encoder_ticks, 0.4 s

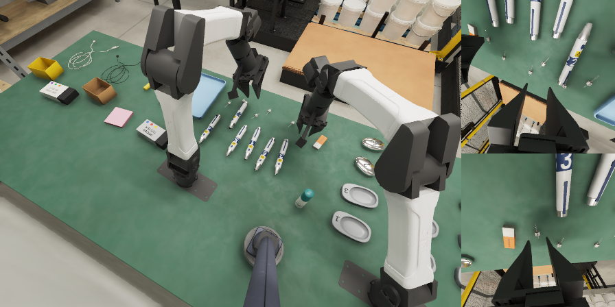R joints 46 46 57 65 98 34, 390 44 42, 25 5 -97, -20 98 0, 30. L joints -3 10 101 54 70 4, 398 255 99, 27 -33 -90, -3 94 -35, 38. Camera -103 35 629, 43 26 -86, 52 -85 0
2573,2570,2701,2784,3165,2433,30,2016,2159,3196,2661,2843,2097,38

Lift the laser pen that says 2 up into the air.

2573,2570,2701,2784,3165,2433,31,2049,2094,3334,2596,3019,2104,42
